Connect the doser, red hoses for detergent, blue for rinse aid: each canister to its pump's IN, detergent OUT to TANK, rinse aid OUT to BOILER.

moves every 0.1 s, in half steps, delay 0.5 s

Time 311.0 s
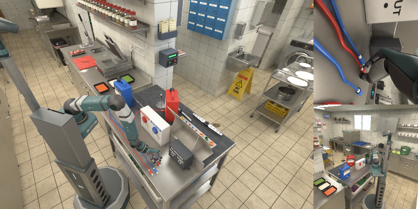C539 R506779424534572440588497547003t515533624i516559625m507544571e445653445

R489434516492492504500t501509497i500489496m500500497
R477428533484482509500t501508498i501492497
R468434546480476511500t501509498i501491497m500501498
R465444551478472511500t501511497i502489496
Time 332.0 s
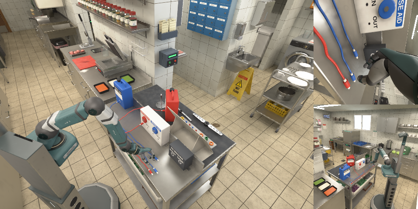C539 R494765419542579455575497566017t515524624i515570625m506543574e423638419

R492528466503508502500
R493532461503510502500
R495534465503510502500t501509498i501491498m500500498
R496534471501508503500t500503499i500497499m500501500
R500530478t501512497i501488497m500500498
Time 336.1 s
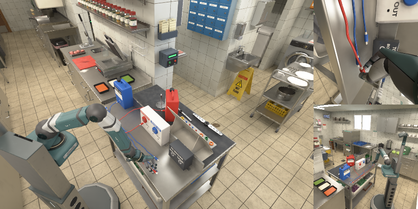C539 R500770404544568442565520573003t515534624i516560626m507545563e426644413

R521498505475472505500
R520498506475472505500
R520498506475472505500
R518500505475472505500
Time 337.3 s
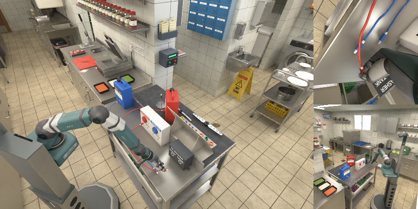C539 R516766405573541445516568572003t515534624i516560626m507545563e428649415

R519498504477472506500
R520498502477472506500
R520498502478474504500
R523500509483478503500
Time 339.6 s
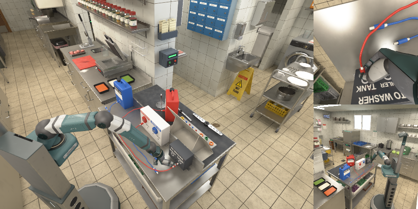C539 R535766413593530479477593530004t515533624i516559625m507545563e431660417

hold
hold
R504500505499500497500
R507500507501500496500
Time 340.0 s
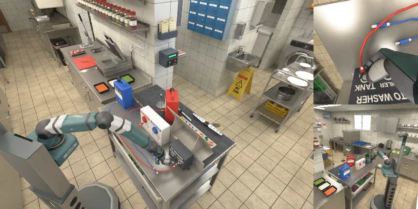C539 R536766413593531482474593526004t515533624i516559625m507545563e432661417

R507500507
R505500506
R507500507
R508500506
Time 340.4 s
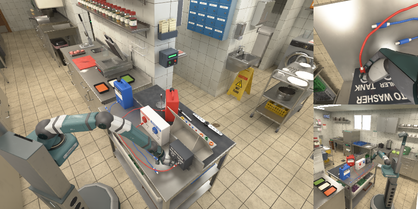C539 R536766413593531482474593526004t514533624i516559625m507545563e432661417

R508500506500500500500
R510498507t500511497i502489496
R512498508t500513496i502487495
R512498508t500516495i503485494
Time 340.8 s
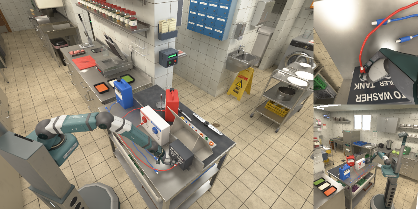C539 R537766415594529482476593527004t514533624i516559625m507545563e432663418

R513498509500500500500t499518494i503483493
R513496509t499520493i503481493
R510498507t500522492i503479491
hold
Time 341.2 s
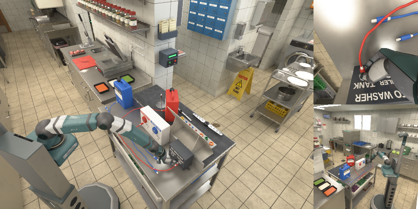C539 R539767415594530482475593527004t515533624i516559625m507545563e432664418

R505498503t499521492i504478491
R503498502
hold
hold
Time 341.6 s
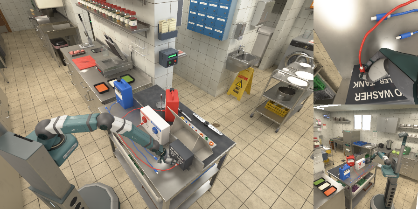C539 R540766416594530482475593527003t516534624i516559625m507545563e432665419

R504500501
hold
R502500501
hold
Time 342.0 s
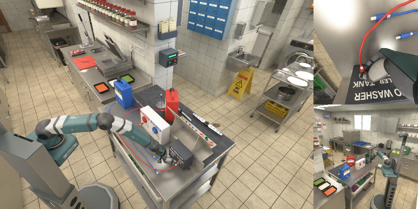C539 R540766416594530483475593527003t516534624i517559625m507545563e432665419

hold
hold
R500500500
hold
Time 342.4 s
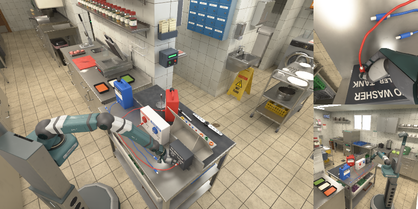C539 R540766416594530483475593527003t515534624i518559625m507545563e432665419

hold
hold
hold
hold
hold
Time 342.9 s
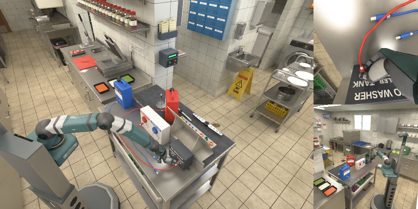C539 R539766416594530483475593527003t515534624i518558625m507545563e432665419

Rt501521492i502479491
hold
Rt501512496i501488496
Rt500501500i500499500
Rt500498500i500502500
Rt500496500i500504500
Rt499496500i500504500
Rt500497500
Ri500501500
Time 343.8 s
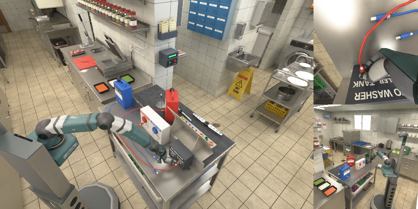C539 R539766416594530483475593527003t515534624i518559625m507545563e432664419

Ri499501500m500499505
R495500497499498497500t500499500m500498507
R489502488497496491500i498501500m500499509
R484504481493494485500
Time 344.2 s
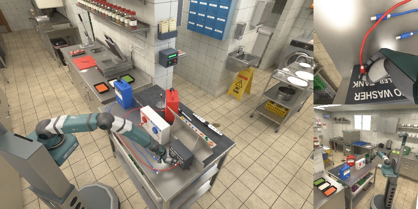C539 R540766416594530483475593527009t515530624i517563626m507545563e432665419

R480504479493494485500m499501504
R484502484494494488500
R491502492m500500502
R497500498
Rm500500501
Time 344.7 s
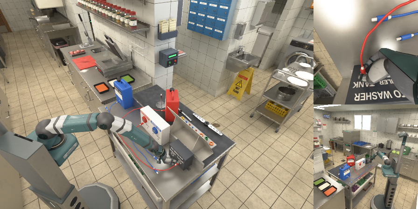C539 R539766415595527483478594526010t515529624i516565626m507543569e432664418

hold
hold
R496498502t500505500i500494500
R495496504
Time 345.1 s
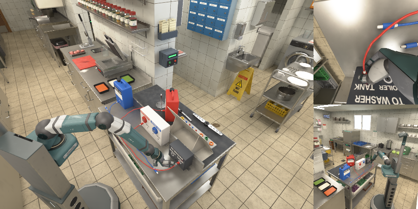C539 R536767412597519486485597521011t515528624i515565626m506544573e432662417

Ri500493500
R499498502t501504500i501493499
Rt500504500i500498499
hold
Rt500504500i500501500
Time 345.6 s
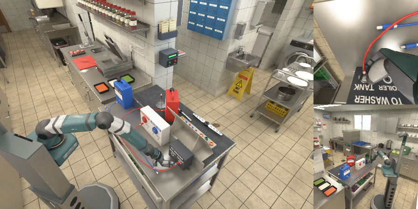C539 R535767413597519486484597521008t515530624i515563626m506543574e432661417

Rt500504500
Rt500504500i500501500
Rt500501500i500498500
R503500499t501509497i502489497m500500498
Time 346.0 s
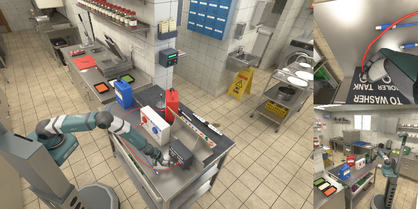C539 R535766413597519486484597521000t515535624i516557625m506543574e432661417

R506498499t502514494i503484494m500500497
R509498501t501512496i502487496m500500497
R511498505t501513495i502486495m500500497
R512498508502500501500t501515494i502484494m500500497
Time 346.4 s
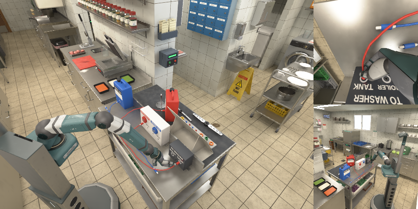C539 R535766413597519486484597521000t515538625i516559626m506544574e432661417

R515498510t501518493i503482492m500500497
R516498511t501520492i503479491m500500497
R520498514t501523490i503477489m500500497
R520498516t501525489i502475488m500500497
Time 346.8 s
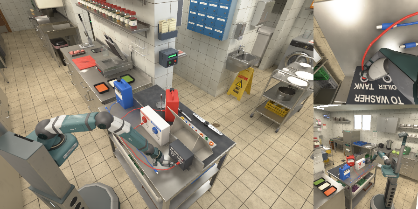C539 R535766413597519486484597521000t516539624i517557625m506544572e432661417

R522498517m500500497
Rm500500497
hold
R520494516
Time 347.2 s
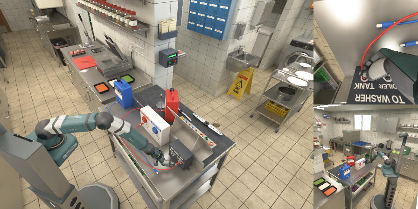C539 R536766413597520485483596522000t518539624i519556625m506544568e432662417

Rm500501499
hold
R516498511
R516496511501500498500
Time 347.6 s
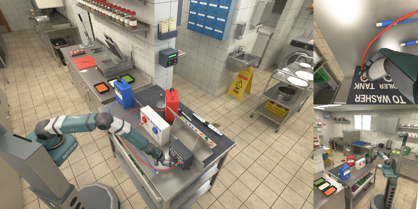C539 R537766413597521485483596522000t518540624i518556625m506544564e432663417

R513496509
R507498505499498497500
R500498500498498496500
R493500495
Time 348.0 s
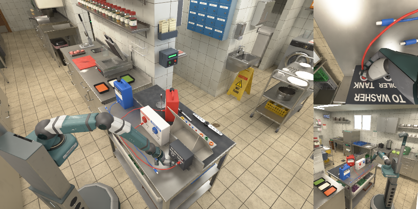C539 R537766414597520486483596522000t518540624i518556625m506545563e432663417

R492500494498500499500
Rt500521491i503478490
R493500495t501523490i504476489
Rt501524489i504475488
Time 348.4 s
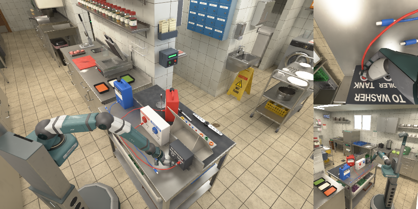C539 R537766414597520486484596522000t518540624i518556625m506545563e432663417

Rt502524489
hold
hold
R498498499500500500500
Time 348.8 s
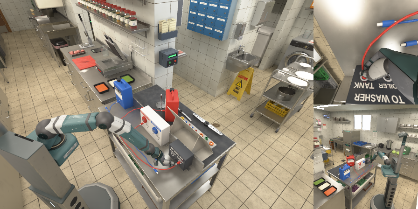C539 R537766413597519486484597521000t516540624i516557626m506545563e432662417

hold
hold
hold
R498498499
hold
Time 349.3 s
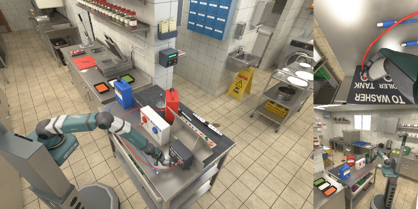C539 R537766413597519486485597521000t515540624i516557626m506545563e432662417

hold
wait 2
Rt502520491i504478490m500500501
Rt501506497i502491496m500498503
Rt500490500i500506499m500500506
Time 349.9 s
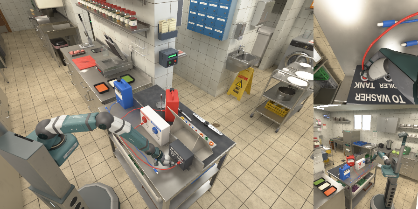C539 R537766413597519486484597521000t516541624i516557626m506545563e432662417

Rt500484501i499512500m500499506
R498500499t500482501i499513500m500500505
Rt500489501i499509501m500500502
Rt500496500i500503500m500500502
Rm500500502
R492498504t500501500i500499500
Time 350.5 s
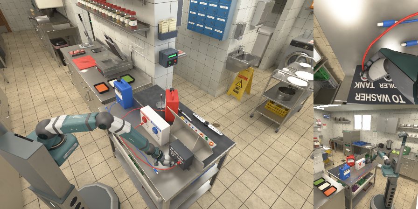C539 R537766413597519486484597521000t515537623i516560625m506544567e432662417

R479496510500498500500m500500502
R467490513m500500502
R459478513500498500500m500500502
R460468509
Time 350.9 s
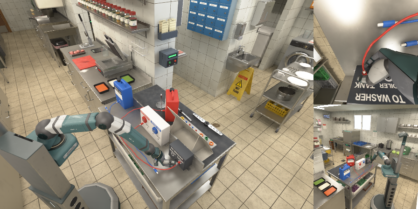C539 R537766413597519486485597521019t515523624i515570625m506544571e432662417

R463462504
R471468500
hold
hold
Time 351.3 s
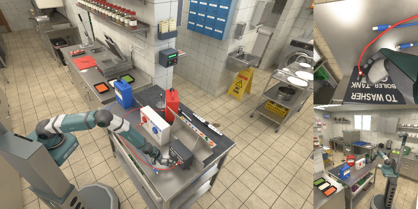C539 R532764415597519487484597521017t515524624i516570626m506543573e431658418

hold
R500500500
R488486506506504499500t500503499i500497499
R468466519517514500500t501511498i501489498m500500498
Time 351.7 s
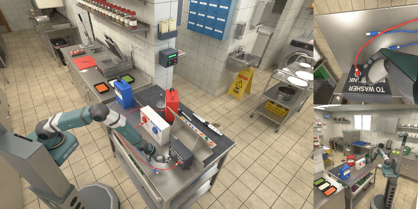C539 R525758416597519487484596521017t515524624i516570626m506543574e428648418

R449452528526522501500t500503499i500496499m500501500
R443448534530526502500t500511498i501489498m500500498
R442456538532526503500t499499500i499501500m500500501
R442466542532526503500t500508498i501491498m500500499
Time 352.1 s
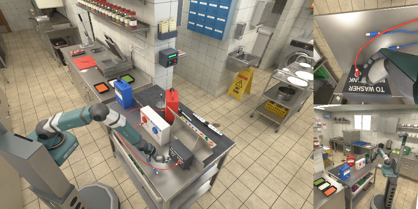C539 R525758416597519487484596521017t515524624i516570626m506543574e428648418

R440476549532524503500t500498501i500501501m500500501
R438484552532522503500t501508498i501492498m500500499
R438492555534522504500t500494502i499507502m500500502
R437496556534522504500
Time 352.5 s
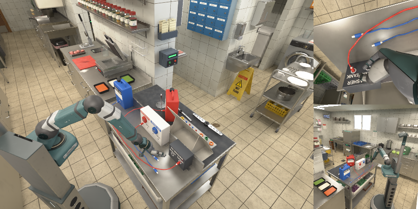C539 R515748421594523476489590541005t516533623i516561624m506544573e422637421

R437498556535522505500t499492502
R436498558534522507500
R436498558533520508500
R436496558533520508500
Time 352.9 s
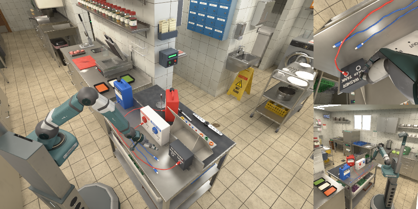C539 R502744431589531467496578563000t516536622i517556623m507543573e416627425

R436496558535520509500
R436498558535520509500
R436498558534520511500
R436498558535520512500
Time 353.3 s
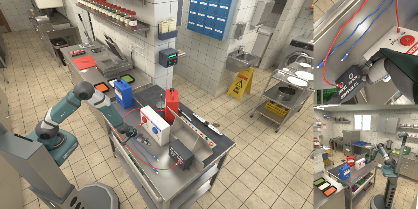C539 R488744442582543462505560580010t515529624i516564625m507544575e410622431

R436496558534520514500
R437498556534518514500
R437498556533518515500
R440500556533518515500
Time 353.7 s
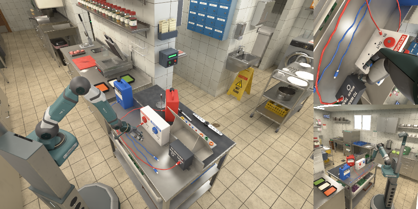C539 R475744454573557463515539591010t515529624i516564625m507544575e405618436

R444502554532518517500
R447504553532518517500
R448504551531520519500
R449506550531520519500
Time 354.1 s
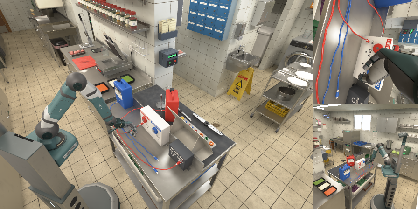C539 R461744465562572470525518595010t515529624i516564625m507544575e399615440

R449508550531520519500
R451508551530518520500
R451508551529518522500
R449508550530518523500
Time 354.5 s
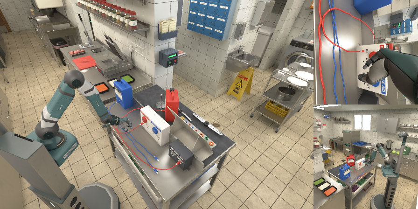C539 R450745477550585480537500593010t515529624i516564625m507544575e395614445

R449508550530518523500
R451508551529518525500
R450508548526518525500
R450508548526518525500
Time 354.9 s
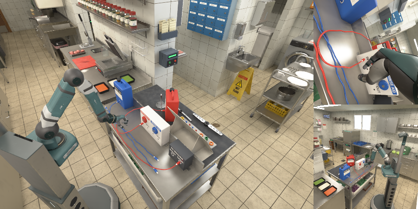C539 R439746487535594494551487585010t515529624i516564625m507544575e392614450

R450510548526518525500
R449512550528518526500
R448516547525516527500
R447522541524516529500
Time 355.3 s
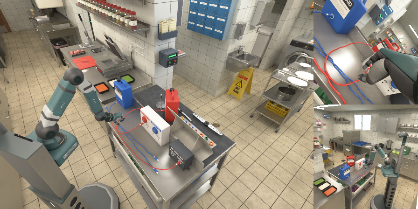C539 R428748498519598510564480574010t515529624i516564625m507544575e390616455

R446530536524516529500
R446538533524516529500
R448540530521514526500
R451540525519514525500
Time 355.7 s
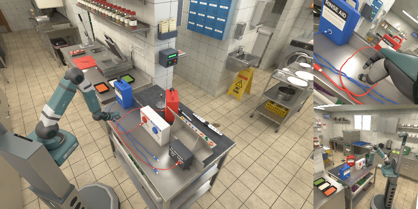C539 R418750508503596528577480561010t515529624i516564625m507544575e388619462

R458536519516512523500
R465532515512508518500
R476522510508506513500
R488510504
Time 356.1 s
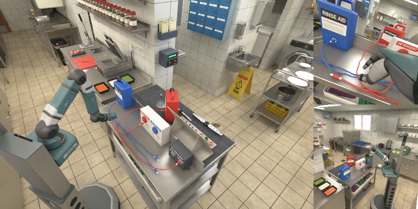C539 R406757517488589544587488548010t515529624i516564625m507544575e386626471

hold
hold
hold
hold
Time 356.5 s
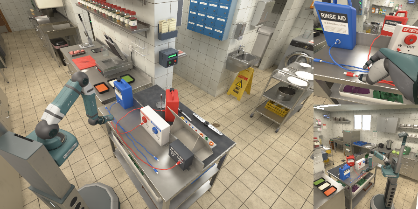C539 R398764521479582554591496541010t515529624i516564625m507544575e385635479

R500514517500498500500
R502530533500496500500
R502540540500496500500
R501540537500496500500
R497538532500496500500
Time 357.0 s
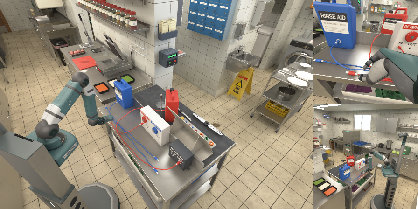C539 R397764521478581555592497540010t515529624i516564625m507544575e384637480

R493536524500496500500
R491530516500496500500
R492524509
R495512504
